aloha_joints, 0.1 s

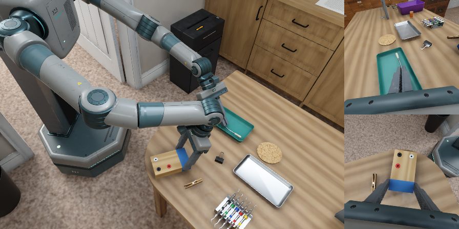R joints 84 36 -91 54 -94 101 172, 694 -435 38, -28 -13 -95, -43 90 0, 80. L joints 67 -12 -62 37 -124 42 -7, 853 -231 21, 50 -55 -67, -74 -67 0, 3. Torso joints 573. Camera 708 -909 891, -8 62 -78, 99 14 1
[1.168, -0.202, -1.085, 0.649, -2.157, 0.726, -0.126, 0.03, 1.460, 0.634, -1.581, 0.935, -1.645, 1.764, 3.002, 0.62, 0.573]

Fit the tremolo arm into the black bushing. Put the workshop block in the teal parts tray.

[1.175, -0.196, -1.086, 0.667, -2.161, 0.738, -0.113, 0.00, 1.476, 0.640, -1.581, 0.956, -1.645, 1.780, 2.989, 0.54, 0.573]
